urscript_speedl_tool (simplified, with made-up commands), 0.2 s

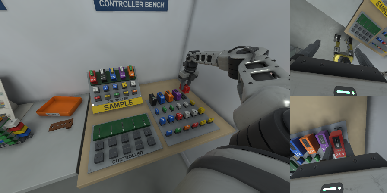R 274 392 595, 0 100 1, 95 0 30, 31. L -331 6 76, 0 100 0, 81 0 58, 110. Base. Head -36 38. Camera 478, 0 62 78, 100 0 0

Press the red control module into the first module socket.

right: speedl(in_tool([-0.036, -0.155, -0.115, 0.00, 0.00, 0.00]), a=5)
right: rq_move(255)
left: speedl(in_tool([0.000, 0.000, 0.000, 0.00, 0.00, 0.00]), a=5)
left: rq_move(0)
set_base([0.000, 0.000, 0.00])
set_head([0.00, 0.00])
